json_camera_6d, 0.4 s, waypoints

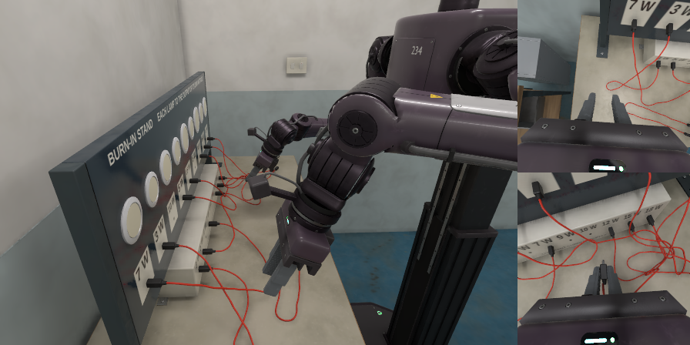R -29 18 999, -53 71 47, 20 -43 88, 12. L 20 164 439, -40 83 38, -3 -43 90, 30. Base. Camera 596, -1 -90 -43
{"right": {"position": [-0.029, 0.018, 0.999], "rotation": [-0.826, -0.557, -0.087, 0.198, -0.430, 0.881], "gripper": 0.012}, "left": {"position": [0.020, 0.164, 0.439], "rotation": [-0.914, -0.351, -0.201, -0.032, -0.433, 0.901], "gripper": 0.030}, "base": [0.000, 0.000, 0.000]}

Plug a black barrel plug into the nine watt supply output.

{"right": {"position": [-0.100, 0.078, 0.951], "rotation": [-0.842, -0.481, -0.246, -0.019, -0.429, 0.903], "gripper": 0.000}, "left": {"position": [0.020, 0.164, 0.439], "rotation": [-0.914, -0.351, -0.201, -0.032, -0.433, 0.901], "gripper": 0.030}, "base": [0.000, 0.000, 0.000]}
